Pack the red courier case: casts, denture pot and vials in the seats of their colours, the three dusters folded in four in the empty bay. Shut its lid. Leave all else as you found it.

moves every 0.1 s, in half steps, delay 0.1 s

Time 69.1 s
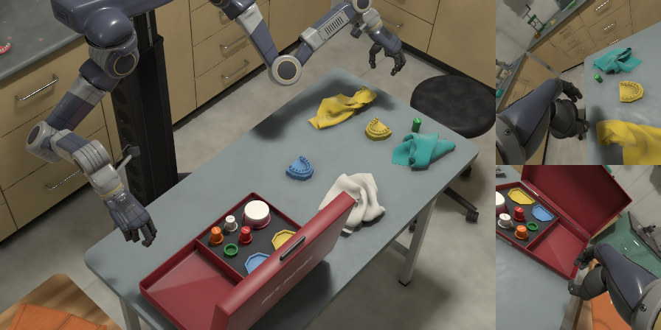C547 R436842506501600500575499434038t515520624i524574625m506573625r490540566l478539560e368828570 L607845671500600499407500536049t514485624i524421626m507421625r490460566l478461560e528827646

B537481500
B545477501
B547476501
B545478500
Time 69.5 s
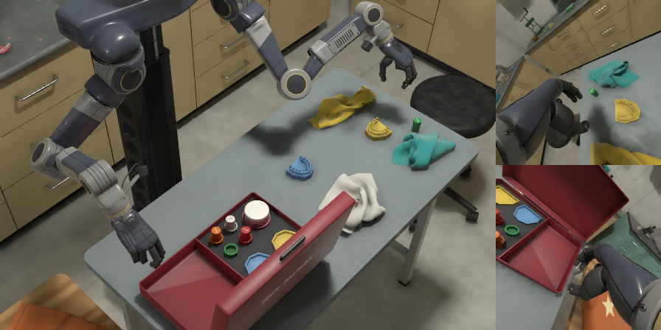C547 R444842488500600500575500434038t515520624i524574625m506573625r490540566l478539560e375828555 L614845653500600499407500536049t514485624i524421626m507421625r490460566l478461560e534827631

B538481500
B527486500
B514493500
hold
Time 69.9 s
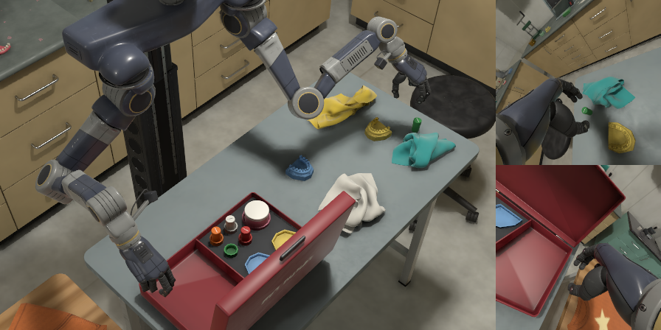C547 R450843471500600501575500434038t515520624i524574625m506573625r490540566l478539560e381828538 L621845637500600500407500536049t514485624i524421626m507421625r490460566l478461560e541827613

hold
hold
hold
hold
